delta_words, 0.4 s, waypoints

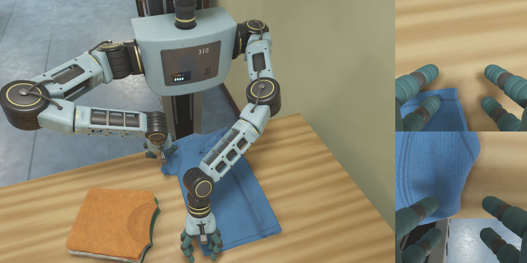R -131 713 446, -7 97 23, -95 0 -30, 41, tips 19 -29 130, 19 28 131, -19 28 131, -19 -28 130. L 20 716 103, 6 79 -61, -100 0 -10, 43, tips 19 30 131, 19 -30 131, -19 -30 131, -19 29 131. Base. Camera 1567, 1 80 60, 100 -1 0

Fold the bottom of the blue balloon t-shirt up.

R down 33 tipaway 0 open 3t500499501i500502500m500502500r500498500 L left 3 down 26 near 1 tipaway 0 open 1t500500500i500500500m500500500r500500500 B500500500
